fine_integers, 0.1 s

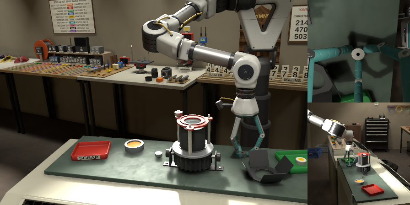R 478 -153 871, 0 0 -100, -74 67 0, 23, tips 0 -19 199, 15 8 199, -15 8 199. Base. Camera 1385 -335 1364, -94 -12 -32, -11 99 -5
47841,-15348,87087,-12728,28708,-10,2287,0,-1900,19909,1539,789,19890,-1512,823,19876,0,0,0

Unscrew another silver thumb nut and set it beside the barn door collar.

47851,-15404,87966,-12730,28707,-4,3156,0,-2500,19909,2139,1089,19890,-2012,1123,19876,-3,-3,1
